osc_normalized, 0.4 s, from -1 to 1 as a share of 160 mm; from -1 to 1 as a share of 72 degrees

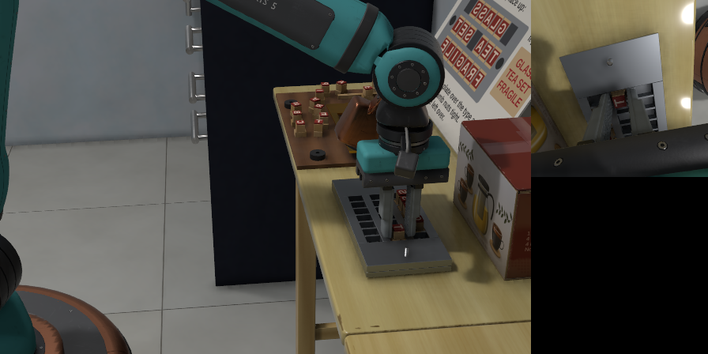R 711 -55 37, 0 -1 -100, -98 -19 0, 21. Camera 613 -1014 606, -7 88 -46, 100 7 -2

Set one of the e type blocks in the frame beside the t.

[0.006, 0.106, 0.213, 0.004, -0.003, -0.010, 0.62]
